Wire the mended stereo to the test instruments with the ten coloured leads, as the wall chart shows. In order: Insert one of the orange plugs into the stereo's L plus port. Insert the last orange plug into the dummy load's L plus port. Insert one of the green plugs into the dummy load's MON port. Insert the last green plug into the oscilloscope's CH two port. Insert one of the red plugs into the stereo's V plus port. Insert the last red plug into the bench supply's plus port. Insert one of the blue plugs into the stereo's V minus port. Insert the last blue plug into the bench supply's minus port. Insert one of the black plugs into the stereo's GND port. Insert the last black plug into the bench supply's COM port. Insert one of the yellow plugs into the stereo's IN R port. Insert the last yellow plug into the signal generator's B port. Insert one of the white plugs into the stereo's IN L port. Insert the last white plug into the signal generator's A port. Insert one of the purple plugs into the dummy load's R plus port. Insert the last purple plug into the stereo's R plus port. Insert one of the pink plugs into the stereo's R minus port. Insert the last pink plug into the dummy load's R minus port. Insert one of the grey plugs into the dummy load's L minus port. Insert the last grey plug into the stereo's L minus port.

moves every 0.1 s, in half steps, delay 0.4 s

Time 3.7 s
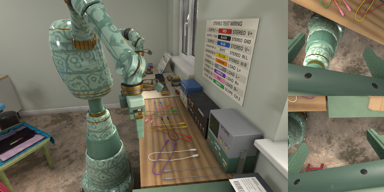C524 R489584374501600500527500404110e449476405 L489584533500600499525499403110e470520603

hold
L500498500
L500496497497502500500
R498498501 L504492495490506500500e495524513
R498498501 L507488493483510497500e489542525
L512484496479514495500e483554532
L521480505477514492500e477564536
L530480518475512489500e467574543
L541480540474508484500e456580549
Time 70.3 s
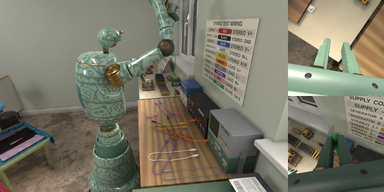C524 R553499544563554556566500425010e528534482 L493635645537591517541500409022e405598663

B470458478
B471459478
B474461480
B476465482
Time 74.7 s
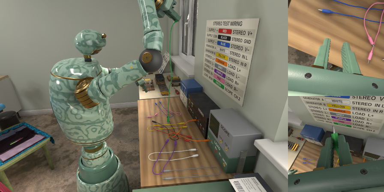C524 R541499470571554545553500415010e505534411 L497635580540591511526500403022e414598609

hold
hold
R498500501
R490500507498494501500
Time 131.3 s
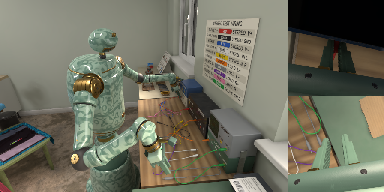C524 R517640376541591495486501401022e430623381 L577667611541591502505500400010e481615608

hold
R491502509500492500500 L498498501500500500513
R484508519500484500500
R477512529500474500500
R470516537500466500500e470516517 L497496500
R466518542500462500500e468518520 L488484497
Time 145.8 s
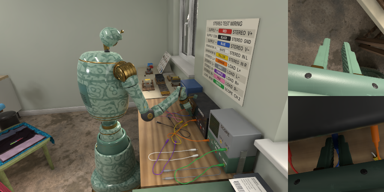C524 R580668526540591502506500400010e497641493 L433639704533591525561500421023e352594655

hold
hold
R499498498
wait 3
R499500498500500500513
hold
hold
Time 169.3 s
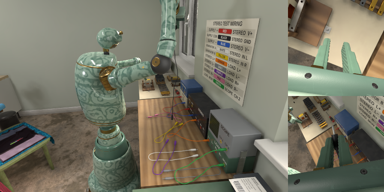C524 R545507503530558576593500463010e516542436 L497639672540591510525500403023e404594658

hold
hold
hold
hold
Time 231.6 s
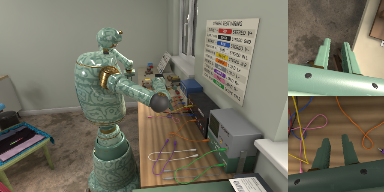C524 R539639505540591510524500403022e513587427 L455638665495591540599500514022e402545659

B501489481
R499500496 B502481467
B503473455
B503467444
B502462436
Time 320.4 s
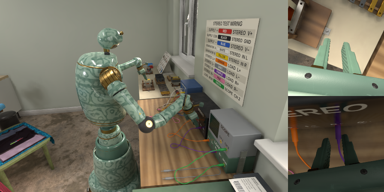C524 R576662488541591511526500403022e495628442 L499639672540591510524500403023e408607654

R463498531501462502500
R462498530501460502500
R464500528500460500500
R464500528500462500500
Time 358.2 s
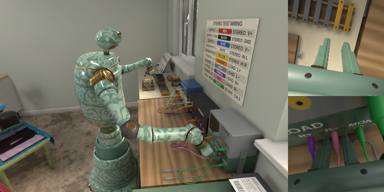C524 R585667418564577503505499400022e478612412 L525639655541591502506500400023e432607654

R470478502500462503500
R470490502500462503500
R471496501500462503500
R470500499498462504500
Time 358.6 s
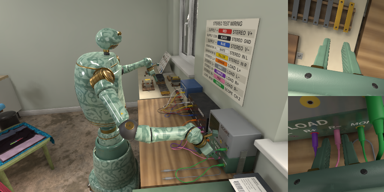C524 R582664418563577510516500401022e476610408 L525639655541591502506500400023e432607654

R470500499498460504500
R468500501498460504500
R470498502498462504500
R470498499498462504500
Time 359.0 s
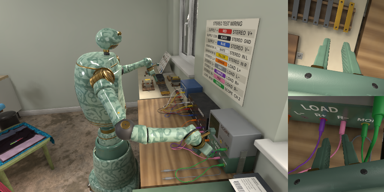C524 R576661419557578527543500410022e473607404 L525639655541591502506500400023e432607654

R469500498498462504500
R467500499497462502500
R467500499497462502500
R469500498497462502500
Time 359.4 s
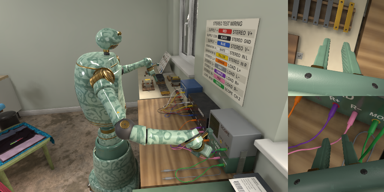C524 R569661419545580540567500426022e473606404 L525639655541591502506500400023e432607654

R469500498497462502500
R467500499497462502500
R467498499497462502500
R468498496497462502500
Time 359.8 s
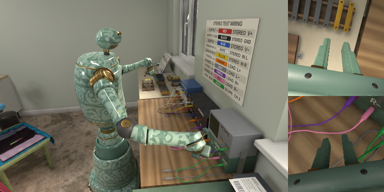C524 R563661419530582549586500448022e475605405 L525639655541591502506500400023e432607654

R468500496496462501500
R468500496496462501500
R468498496496462501500
R468500493496462501500
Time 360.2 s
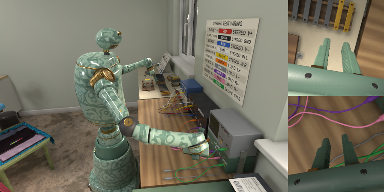C524 R556661418514583554597500475022e478604406 L525639655541591502506500400023e432607654

R468500493496462501500
R469498495497462500500
R468498496497462500500
R468500493497462500500
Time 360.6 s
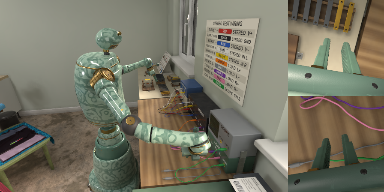C524 R549661417498585553600500504022e480603407 L525639655541591502506500400023e432607654

R468500493497462500500
R468500493496462498500
R468500493496462498500
R469498491496462498500
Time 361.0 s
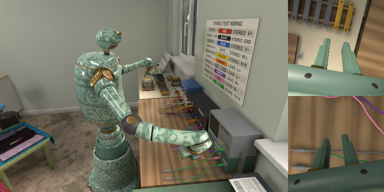C524 R541661416483587547594500535022e481602407 L525639655541591502506500400023e432607654

R470498492497462500500
R470500492497462500500
R471500491498462497500
R471498491498462497500
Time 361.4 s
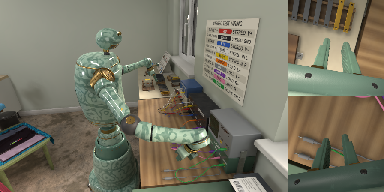C524 R536661414473588539582500557022e480602406 L525639655541591502506500400023e432607654

R470498492499462498500
R473500493499462498500
R473500493499462496500
R473500493499462496500
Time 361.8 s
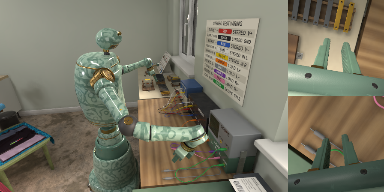C524 R529661412465589528562500578022e477602404 L525639655541591502506500400023e432607654

R474504491499462498500
R480510492499462498500
R488518494500462497500
R492526496502464499500
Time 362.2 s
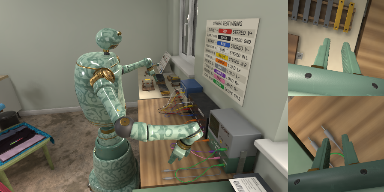C524 R523661410461591514534500594022e472602401 L525639655541591502506500400023e432607654

R496526498500472500500
R499518498500482500500
R500508497500490500500
hold
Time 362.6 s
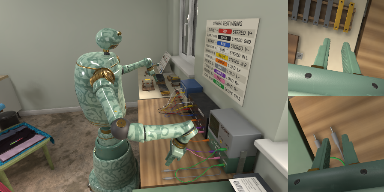C524 R519663409460591504509500600022e470603401 L525639655541591502506500400023e432607654

hold
hold
R496516498
R494532495
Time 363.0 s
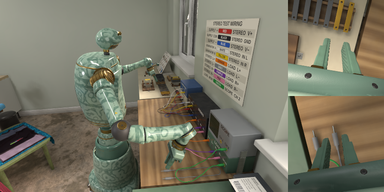C524 R519667408459591498494500600022e470606402 L525639655541591502506500400023e432607654

R495538496
R499530498
R500518500
hold
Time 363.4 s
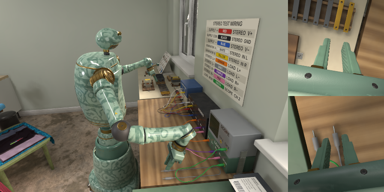C524 R518670408459591498494500600022e469607403 L525639655541591502506500400023e432607654

hold
hold
R500498500500500500477
hold
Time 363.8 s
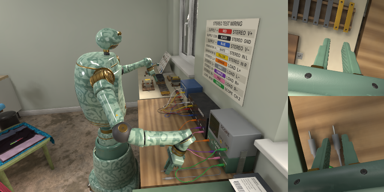C524 R518675407459591498494500600022e469611405 L525639655541591502506500400023e432607654

hold
hold
hold
hold
R501478502500508500500
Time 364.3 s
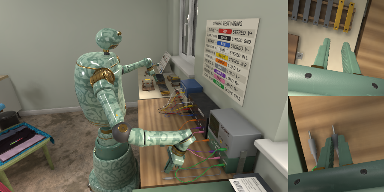C524 R518675407459591498494500600010e469611405 L525639655541591502506500400023e432607654

R505456504500518500500
R509440506500526500500
R511436509500534500500
R517454513500538500500
R520480518501538502500
R522496521501538502500
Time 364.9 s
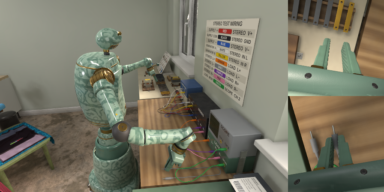C524 R519671408459591500500500600010e470608403 L525639655541591502506500400023e432607654

R522500521500538500500
R524498520499538498500
R524498520499538498500
R524500520500538500500
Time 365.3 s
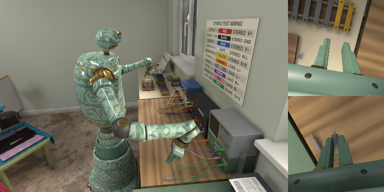C524 R522661411461591511526500597010e472602401 L525639655541591502506500400023e432607654

R524500520500538500500
R524500520500538500500
R524500520500538500500
R524500520500538500500
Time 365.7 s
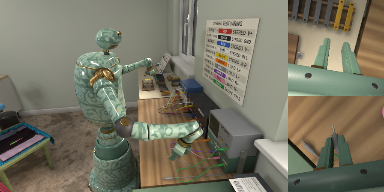C524 R528661416466591522555500583010e475602403 L525639655541591502506500400023e432607654

R524500520499538498500
R524500520499538498500
R524498517502538499500
R524498517502538499500
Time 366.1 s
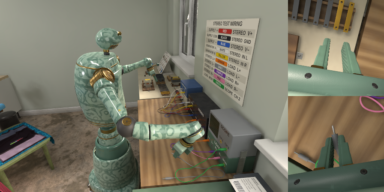C524 R533662420473591531577501564010e476603404 L525639655541591502506500400023e432607654

R526500519500538500500
R526500519500538500500
R526498519500538500500
R524498517499538498500
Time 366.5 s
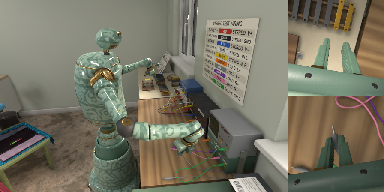C524 R538661424483591537590500543010e476603404 L525639655541591502506500400023e432607654

R524500517499538498500
R524500517500538500500
R526500516500538500500
R526500516502538499500
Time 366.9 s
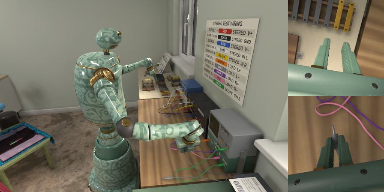C524 R545661428495591540599500511010e475604404 L525639655541591502506500400023e432607654

R524500517502538499500
R523498515500538500500
R523500515500538500500
R526500516500538500500
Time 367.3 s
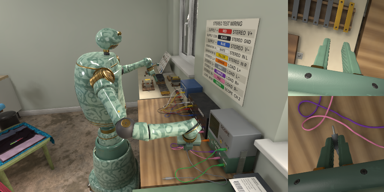C524 R549662431505592540599500486010e474605404 L525639655541591502506500400023e432607654

R525500514500538500500
R525498514499538498500
R523498515499538498500
R523498515500538500500
